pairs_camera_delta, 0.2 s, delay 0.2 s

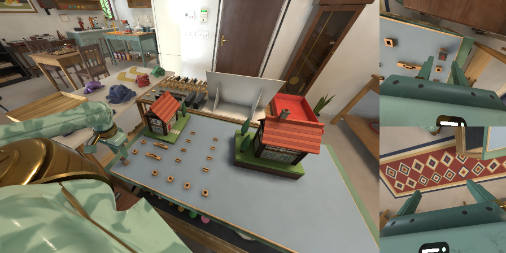R 476 401 -9, 1 74 67, 35 -63 69, 110. L -296 114 541, 0 74 67, -93 -24 27, 44. Base. Head 39 42. Camera 536, 0 -74 -67

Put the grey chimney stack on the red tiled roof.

R: position x=+0 y=+0 z=+0 | L: position x=+1 y=+5 z=+4 rotation rx=+0.1 ry=+0.0 rz=+0.0 | base forward=+0 left=+0 turn_left=+0.0
